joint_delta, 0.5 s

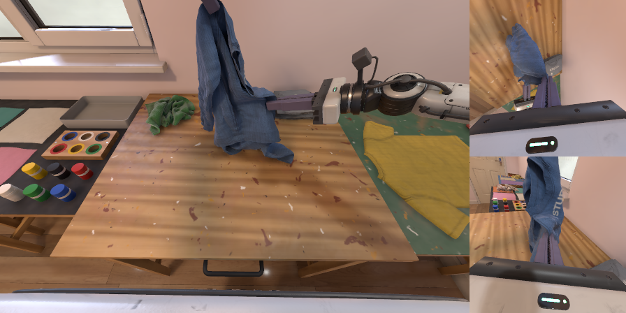R joints 103 59 -113 105 -28 19 -65, 561 -98 1033, 44 81 -38, 88 -47 2, 3. L joints 103 21 -55 71 85 -94 -44, 590 53 1242, 42 -44 -79, 88 1 47, 3. Torso joints 343. Base. Camera 147 1 1306, 63 1 -77, 1 -100 0

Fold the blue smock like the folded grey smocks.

R612420283648545094579497 L505471492463488512492502 B500500500
